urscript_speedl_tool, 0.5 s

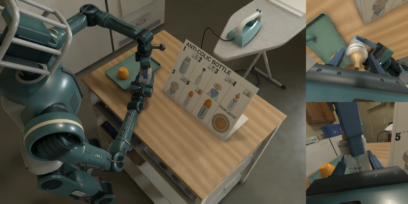R -39 1090 1002, 24 0 97, 97 0 -24, 60. L -42 1043 991, -1 100 1, 3 1 -100, 70. Base. Camera 1185, 0 80 61, 100 0 0

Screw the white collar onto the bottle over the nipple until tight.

speedl(in_tool([0.000, 0.000, 0.000, 0.00, 0.00, 0.00]), a=5) # right
rq_move(139) # right
speedl(in_tool([0.001, -0.001, 0.000, 0.01, 0.01, -0.09]), a=5) # left
rq_move(147) # left
set_base([0.000, 0.000, 0.000])
